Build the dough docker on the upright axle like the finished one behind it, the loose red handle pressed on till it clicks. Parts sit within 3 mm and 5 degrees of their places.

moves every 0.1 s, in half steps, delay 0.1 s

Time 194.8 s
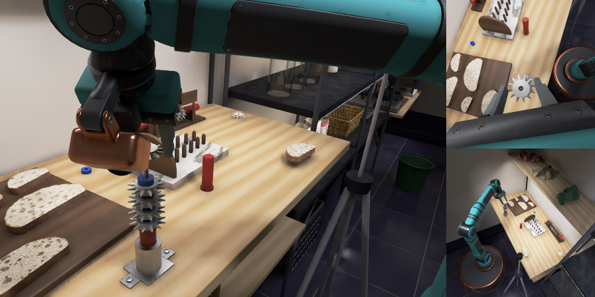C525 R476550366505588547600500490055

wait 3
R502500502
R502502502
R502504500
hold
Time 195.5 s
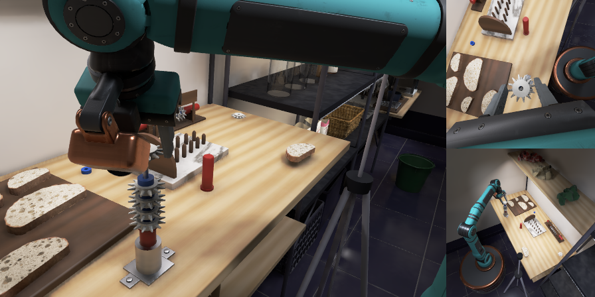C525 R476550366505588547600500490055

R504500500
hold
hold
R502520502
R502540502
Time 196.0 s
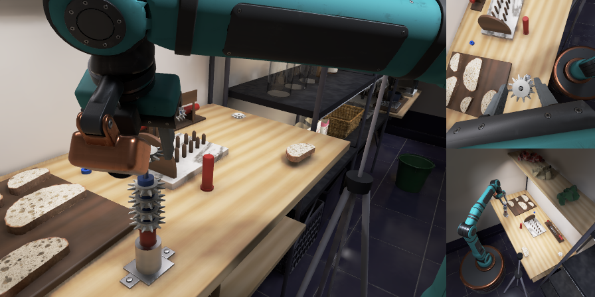C525 R476551366505588547600500490055

R502546502
R502536500
R504518500
R504508500500500500515
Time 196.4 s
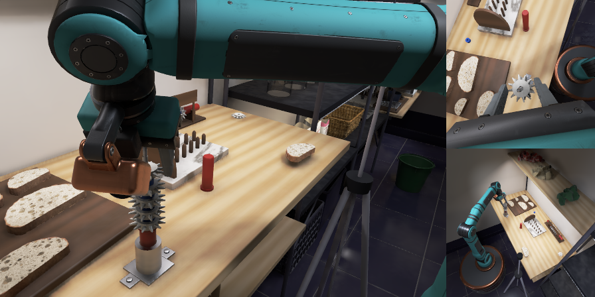C525 R476558366505588547600500490055

hold
hold
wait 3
R501470494
R499442486498500502472
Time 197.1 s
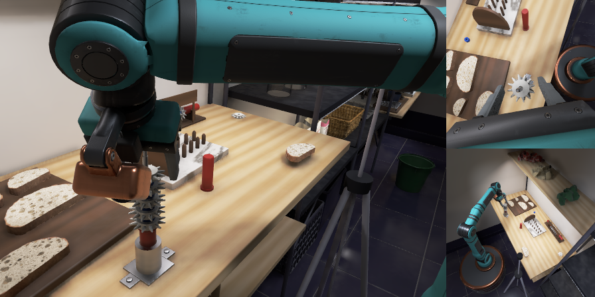C525 R476559366505588547600500490070

R494408478
R488398485
R468426523496500500500
R448468565492500501500
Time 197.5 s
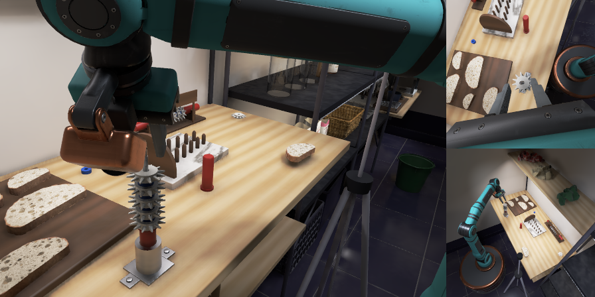C525 R475546363504589546600501490042

R435508599490502501500
R432528609490500501500
R435536609490500501500
R437540609490500501500
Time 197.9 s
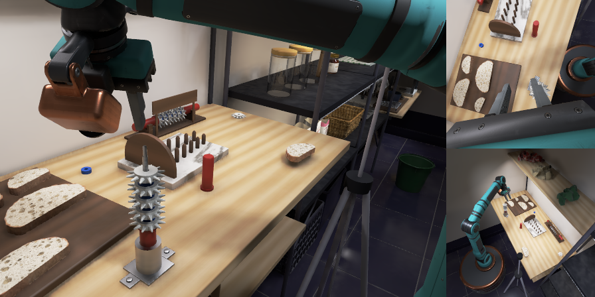C525 R464544376504591541599500490042

R436544607490500501500
R436550605490500503500
R438558603490500503500
R440562601490500503500
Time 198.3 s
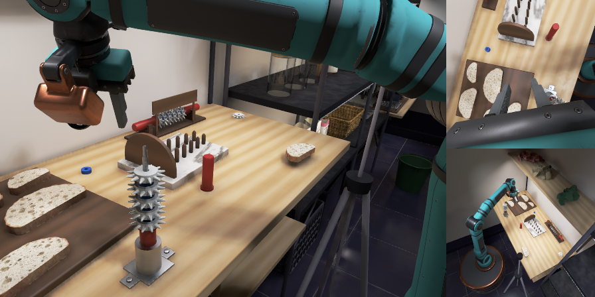C525 R451554397504594534599500490042

R442566598490500501500
R443570594490500501500
R445576592490500501500
R445580590490500503500
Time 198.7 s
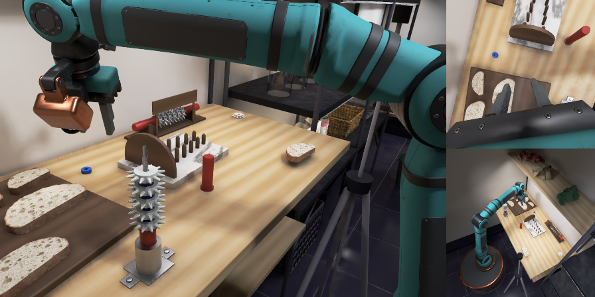C525 R440566413503596528599500490042

R447580588490500503500
R447580586490500501500
R447578586490500501500
R448576582492498501500
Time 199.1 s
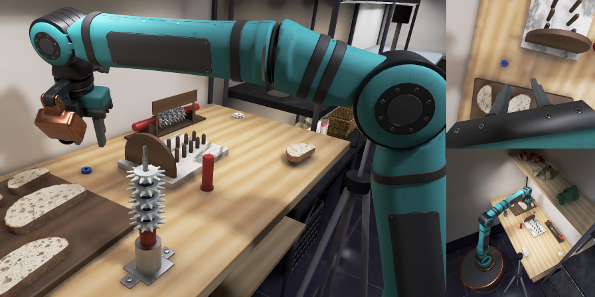C525 R431580429503598522599500490042

R459564569492500503500
R469548553494500503500
R483526530
hold
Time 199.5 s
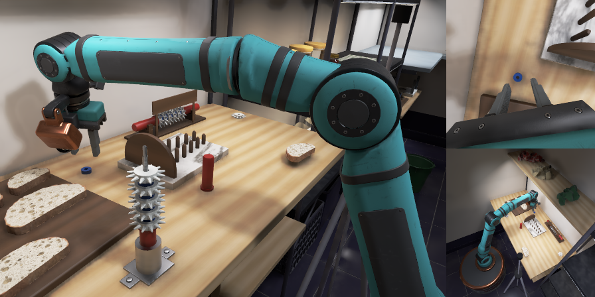C525 R424590440502598518599500490042

hold
hold
hold
hold
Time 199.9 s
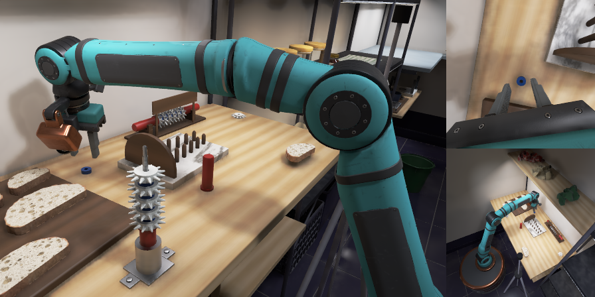C525 R423592441502598517599500490042

R502498500
hold
R500498498
hold
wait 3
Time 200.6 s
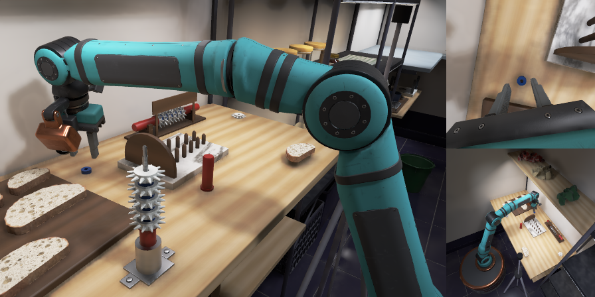C525 R422592441502598517599500490042

R502514500
R502532500
R502546502
R502548500
R504536500
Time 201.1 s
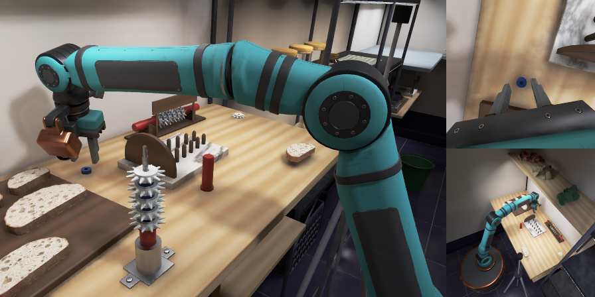C525 R422597441502598517599500490042

R504524500
R502510500
hold
hold
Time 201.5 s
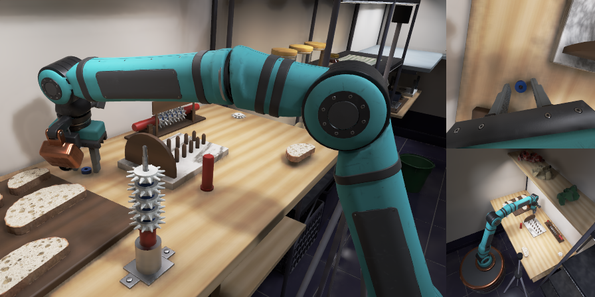C525 R423602441502598517599500490042

R502498500500500500460
R502496500500500500460
R502498500500500500464
hold
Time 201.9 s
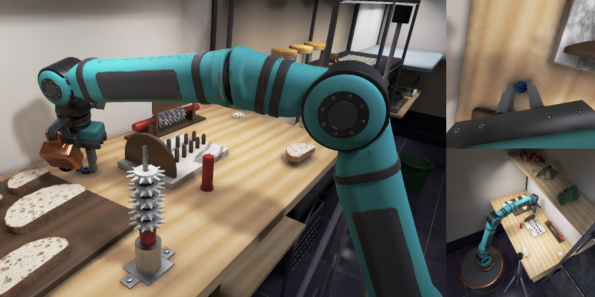C525 R423603441502598517599500490023

hold
hold
R506470495
R511442487
R525414467
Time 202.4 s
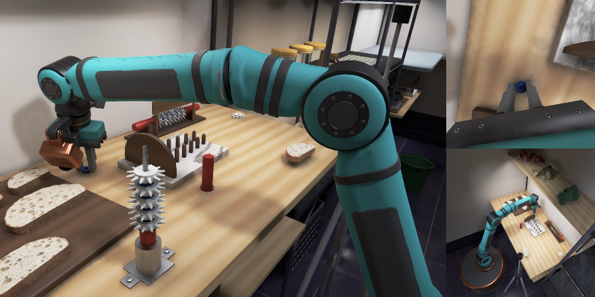C525 R423599441502598517599500490023

R540406444
R555412424
R563420411
R567426405
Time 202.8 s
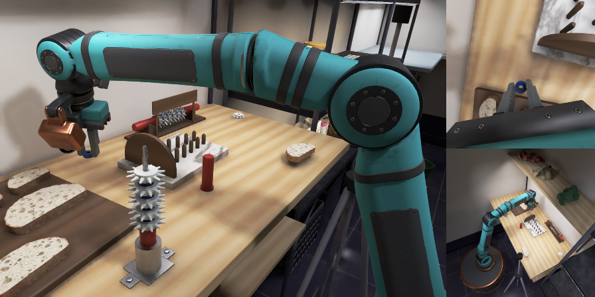C525 R430586431501598517599500490023

R567430405
R568430403
R569430404
R569428405
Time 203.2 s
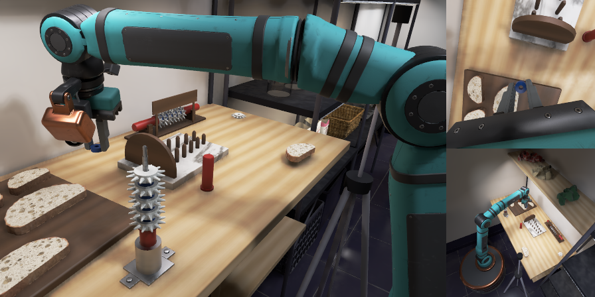C525 R441574415501598518599500490023

R569428404
R569430405
R568430402
R569430405
